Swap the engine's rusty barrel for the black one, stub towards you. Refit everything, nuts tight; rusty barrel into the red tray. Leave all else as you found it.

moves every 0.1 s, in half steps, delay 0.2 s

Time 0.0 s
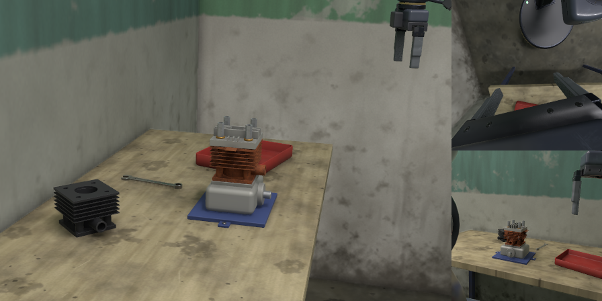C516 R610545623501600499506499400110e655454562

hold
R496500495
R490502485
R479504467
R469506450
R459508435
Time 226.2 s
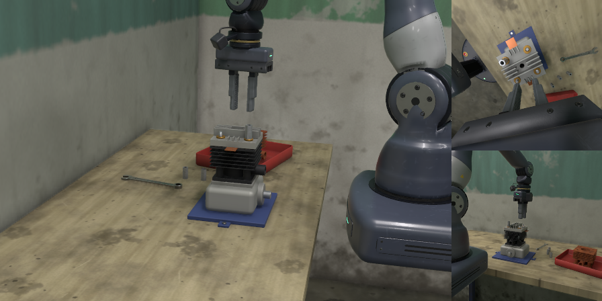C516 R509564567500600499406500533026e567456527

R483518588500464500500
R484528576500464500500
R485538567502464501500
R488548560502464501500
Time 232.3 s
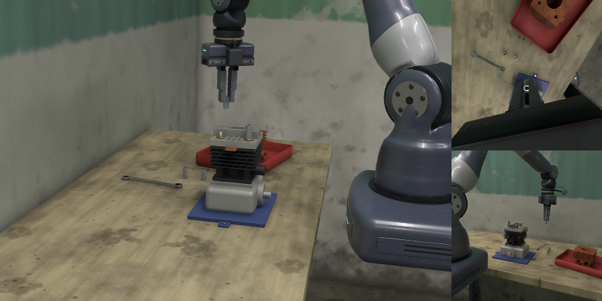C516 R501563591500600500589499546011e557462540

R503496415500474500500
R503504415498476499500
R504518435498478499500
R501528460499482502500
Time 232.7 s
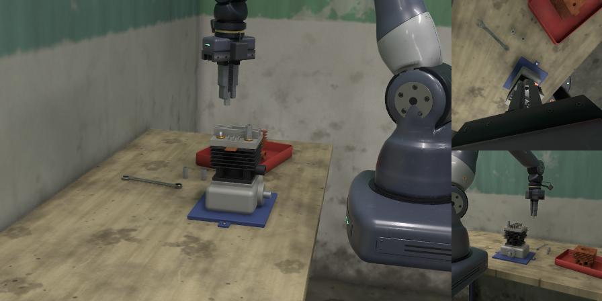C516 R502561575500600501577499564011e561459533

R501526481499490502500
R501520496
hold
R502502501
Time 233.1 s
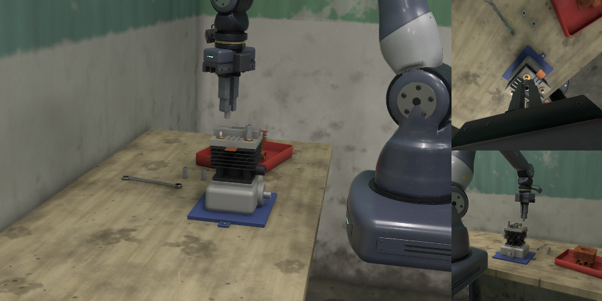C516 R502565565500600500568500573011e561458530

hold
hold
R500504500
R500508500
R500510500
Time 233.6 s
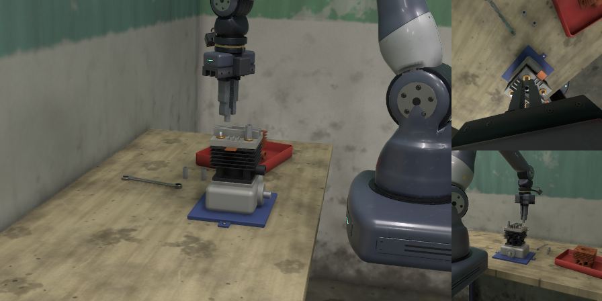C516 R502567565500600500568500573011e560458530

R502512501
R502512501
R500508500
R500504500
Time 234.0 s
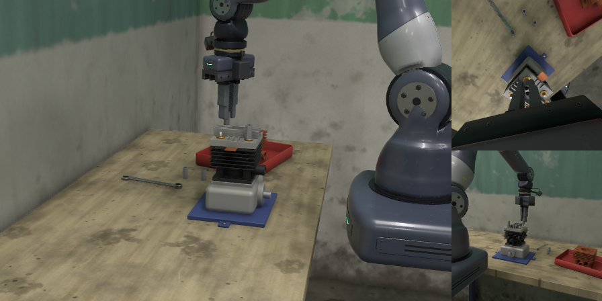C516 R502569565500600500568500573011e559459531

hold
hold
R502500501500542500500
R502500501500586500500
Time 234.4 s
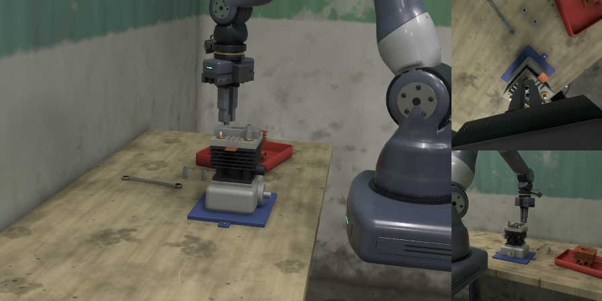C516 R502570565500600500568500573011e558459531

R502500501500602500500
R502500501500602500500
R502500501500602500500
R502500501499604502500
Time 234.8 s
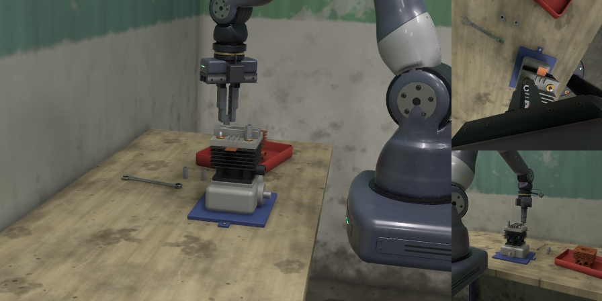C516 R502571565500600500595500530011e558459531

R502500501499602502500
R502500501499604502500
R502500501499604502500
R502500501499602502500
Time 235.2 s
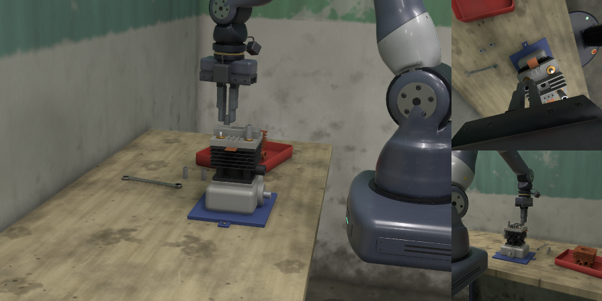C516 R502571565500600500589500455011e558459531

R502500501499602502500
R502500501499602502500
R502500501499604502500
R502500501501604503500
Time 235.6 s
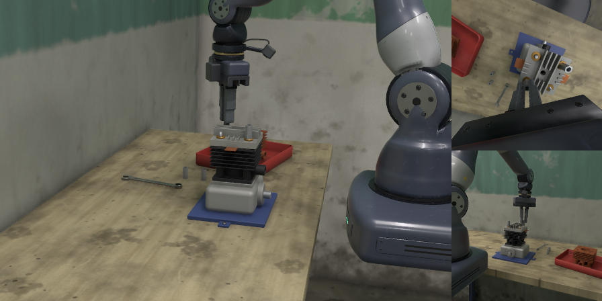C516 R502571565501600500532500405011e558459531

R502500501501604503500
R502500501501604503500
R502500501499604502500
R502500501499602502500
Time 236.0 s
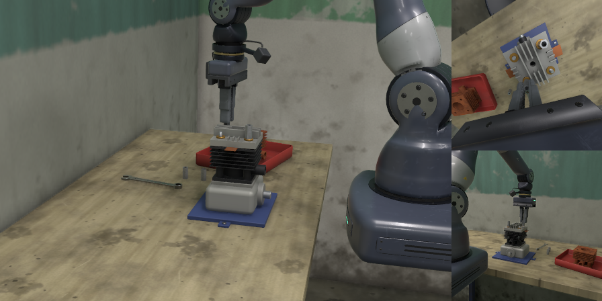C516 R502571565501600500456500410011e558459531

R502500501501602503500
R502500501499604502500
R502500501499604502500
R502500501499602502500
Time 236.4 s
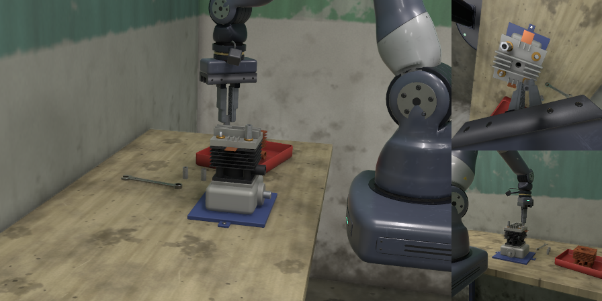C516 R502571565500600500406500467011e558459531

R502500501499602502500
R502500501499604502500
R502500501499602502500
R502500501499604502500
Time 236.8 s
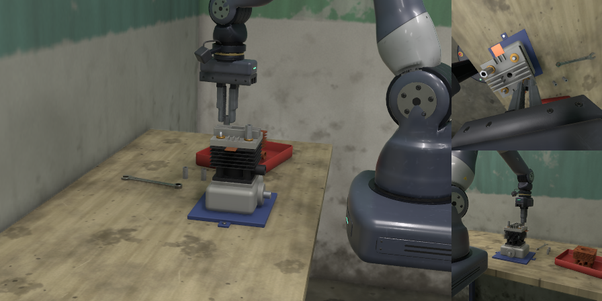C516 R502571565501600500410501543011e558459531

R502500501499604502500
R502500501499604502500
R502500501501602503500
R502500501501596503500
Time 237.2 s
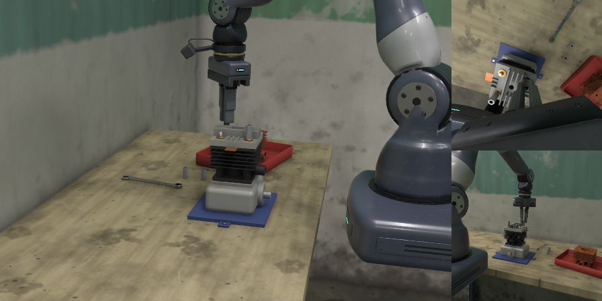C516 R502571565501600500467500594011e558459531

R502500501499566502500
R502500501500532500510
hold
hold
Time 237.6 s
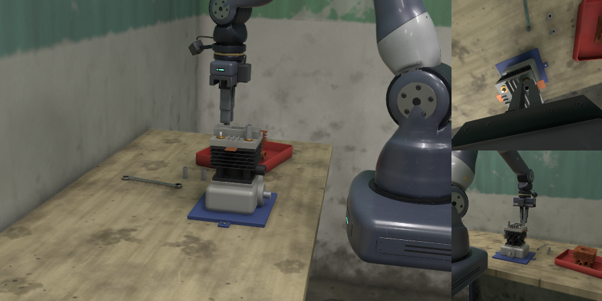C516 R502571565500600500531500595011e558459531

hold
hold
hold
R501498498500456500500
R503498499500412500500
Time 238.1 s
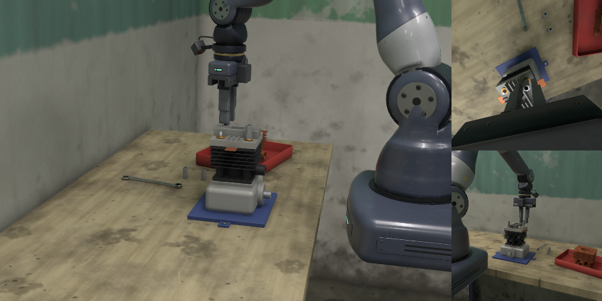C516 R502571565501600500536500593021e558459531

R502498501500394500500
R500500500500394500500
R500500500500394500500
R500500500500392500500
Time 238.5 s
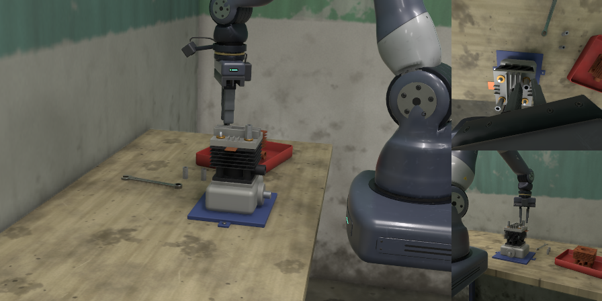C516 R502571565500600500474500597021e558459531

R502498501502394501500
R503498499502394501500
R503498499500394500500
R500500500501396498500
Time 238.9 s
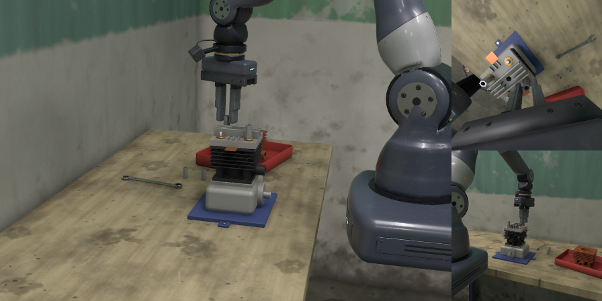C516 R502571565500600500412500547021e558459531

R500500500501394498500
R500500500500392500500
R502500501500394500500
R502498501500396500500
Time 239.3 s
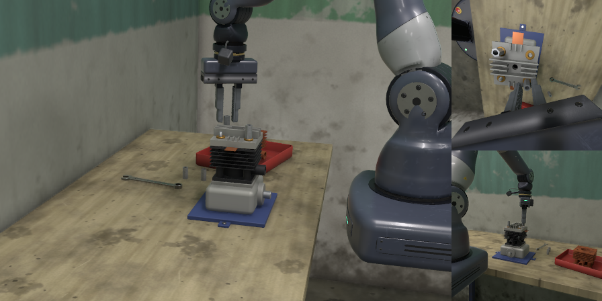C516 R502571565500600500408500460021e558459531

R500498500501394498500
R500498500503394499500
R501500498500394500500
R503500499500394500500
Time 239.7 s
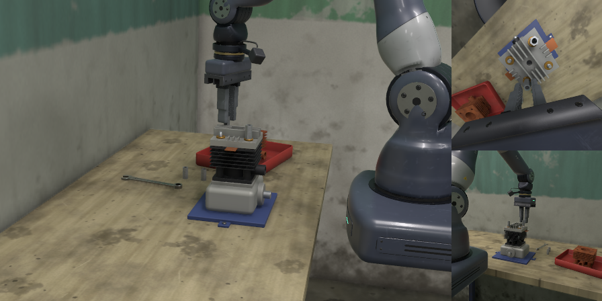C516 R502571565500600500456500410021e558459531

R502500501500394500500
R500498500500394500500
R500498500503394499500
R502500501503394499500
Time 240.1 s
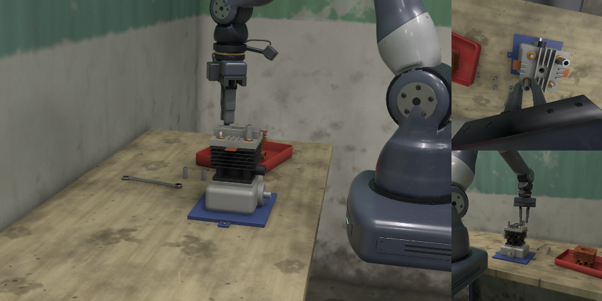C516 R502571565500600500534500406021e558459531

R503500499500394500500
R500500500500394500500
R500498500500394500500
R500498500500400500500
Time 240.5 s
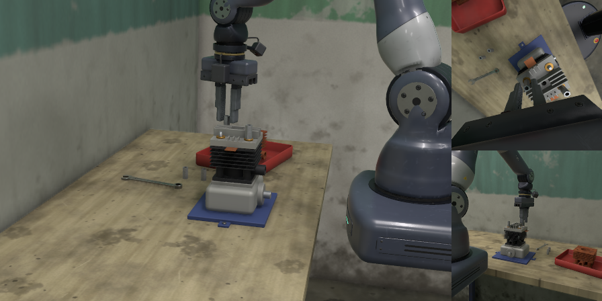C516 R502571565500600500591500459021e558459531

R503500499500438500500
R503500499502480501500
hold
R500498500500500500479
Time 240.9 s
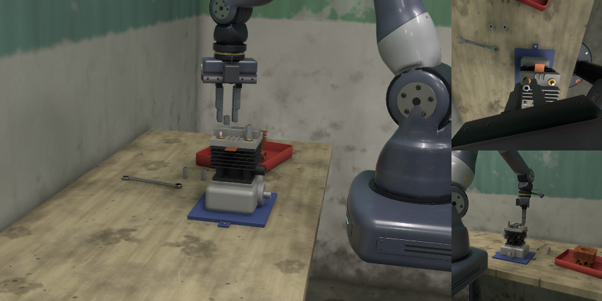C516 R502571565500600500599500515021e558459531

hold
hold
hold
hold
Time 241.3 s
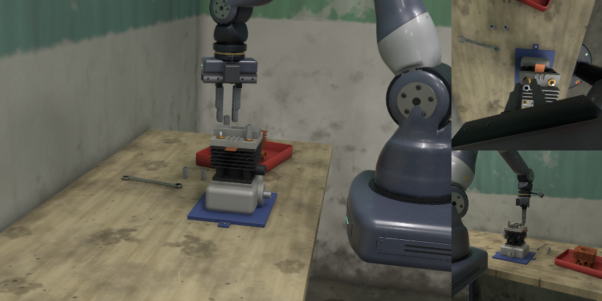C516 R502570565500600500599500516021e559459531

hold
hold
hold
R502500501500508500500
R502500501500544500500
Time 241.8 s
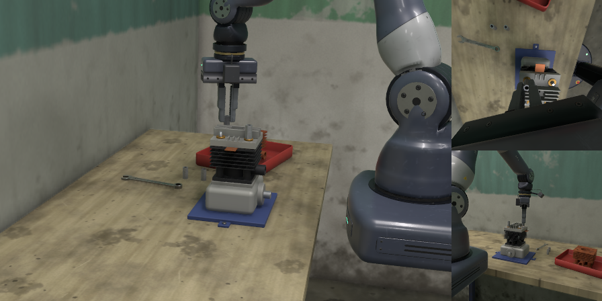C516 R502570565500600500599500516011e558459531

R502500501500582500500
R502500501500602500500
R502500501500604500500
R502500501499606502500
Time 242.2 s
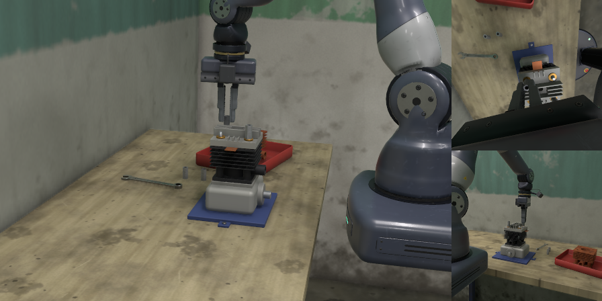C516 R502570565500600500599500483011e558459531

R502500501499604502500
R502500501499604502500
R502500501499606502500
R502500501499606502500
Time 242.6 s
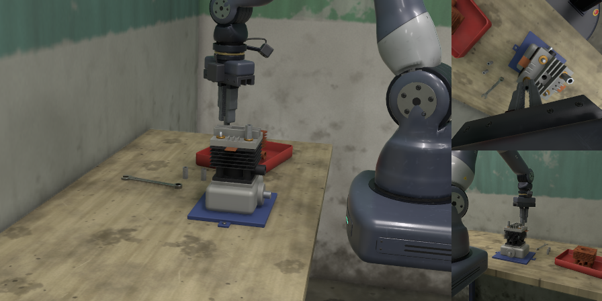C516 R502571565500600500557500418011e558459531

R502500501499604502500
R502500501499606502500
R502500501499606502500
R502500501499604502500
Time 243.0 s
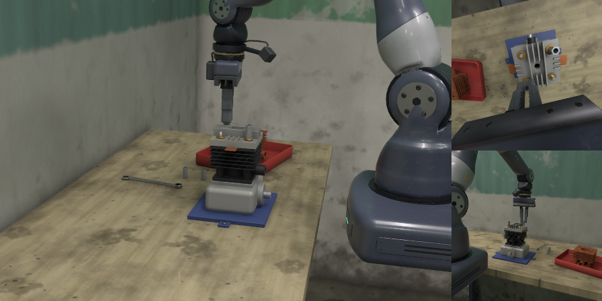C516 R502571565500600500481500402011e558459531

R502500501499604502500
R502500501499606502500
R502500501499606502500
R502500501499606502500
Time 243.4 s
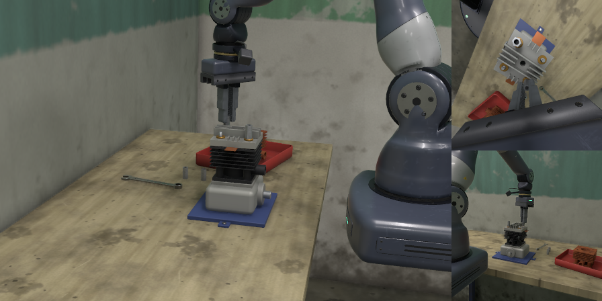C516 R502571565500600500417501445011e558459531

R502500501499604502500
R502500501499606502500
R502500501499604502500
R502500501499604502500
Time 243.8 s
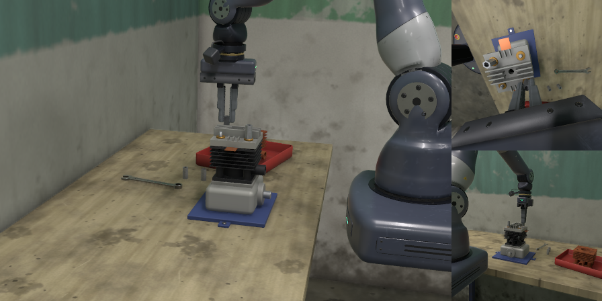C516 R502571565501600500402501522011e558459531

R502500501499606502500
R502500501499606502500
R502500501499606502500
R502500501501604503500
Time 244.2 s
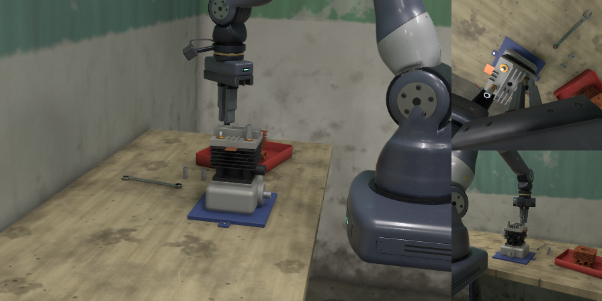C516 R502571565501600500447500585011e558459531

R502500501501598503500
R502500501499566502500
R502500501499532502510
R502500501500512500500
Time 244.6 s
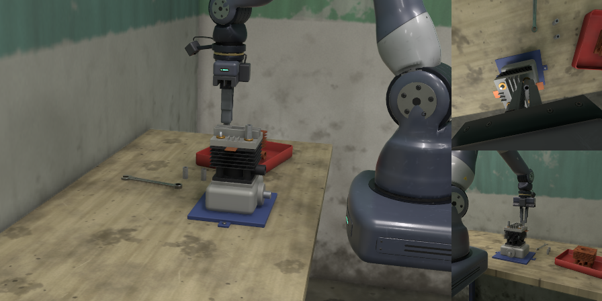C516 R502571565501600500521500598011e558459531

hold
hold
hold
hold
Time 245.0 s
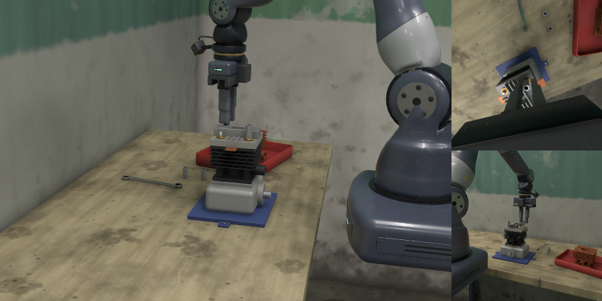C516 R502571565501600500536500593021e558460531

R503498499502456501500
R503498499502410501500
R500500500500394500500
R500500500500394500500
R500500500500394500500
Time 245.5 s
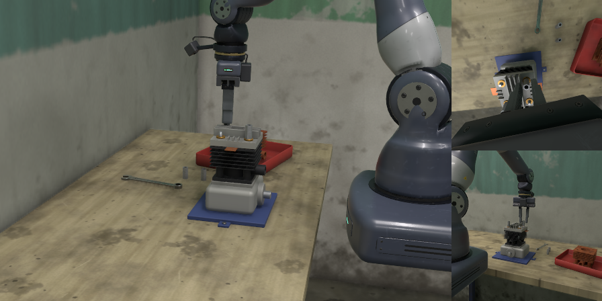C516 R502571565500600500494500600021e559459531

R502498501500394500500
R502500501501392498500
R500500500501394498500
R501500498500394500500
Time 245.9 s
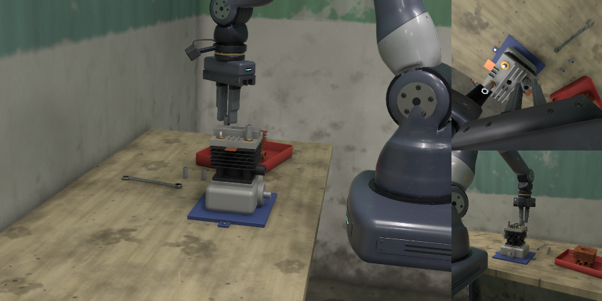C516 R502571565500600500424500565021e558459531

R501498498500394500500
R502498501502394501500
R500500500500392500500
R502500501501392498500
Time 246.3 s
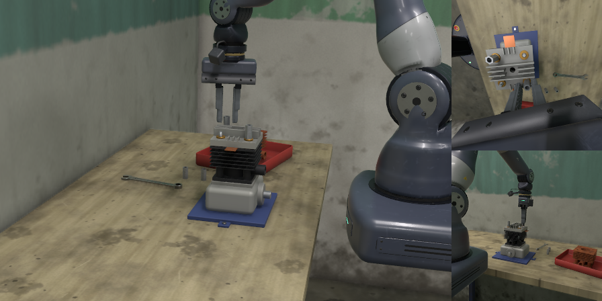C516 R502571565500600500402500480021e558459531

R500500500501394498500
R501498498500394500500
R501498498500396500500
R502498501500394500500
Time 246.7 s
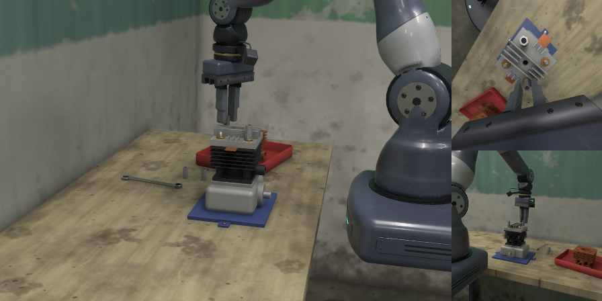C516 R502571565500600500439500421021e558459531

R502500501500394500500
R502500501502394501500
R500500500502394501500
R500498500501394498500
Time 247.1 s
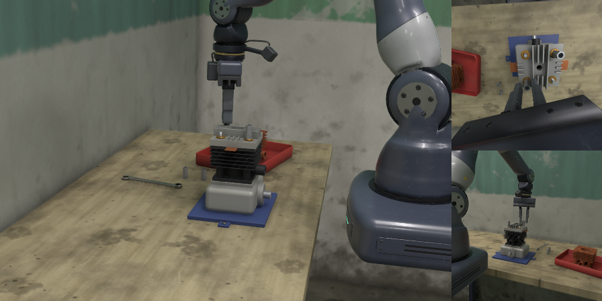C516 R502571565500600500514500401021e558459531

R501500498501394498500
R503500499500394500500
R502500501500394500500
R500498500502394501500
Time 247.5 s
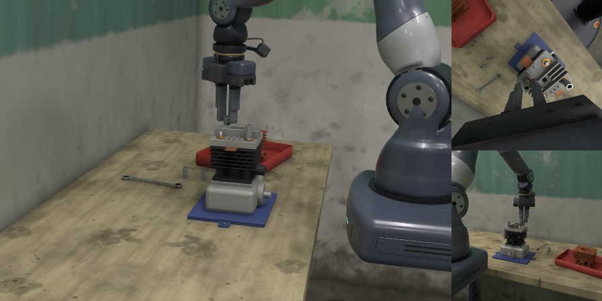C516 R502571565500600500581500442021e558459531

R500498500502400501500
R502498501500438500500
R502500501
hold
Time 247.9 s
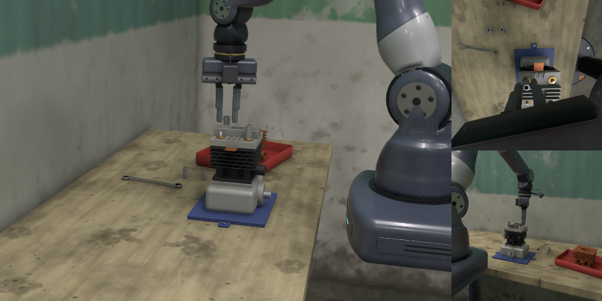C516 R502571565500600500599500512021e558459531

R501500498500500500479
hold
hold
hold
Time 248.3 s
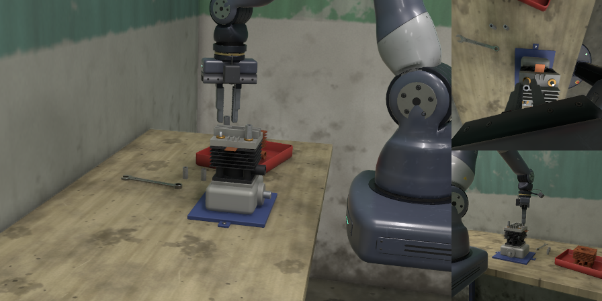C516 R502571565500600500599500516015e558459531

R502498501500508500500
R502498501500544500500
R502498501500584500500
R502500501500602500500
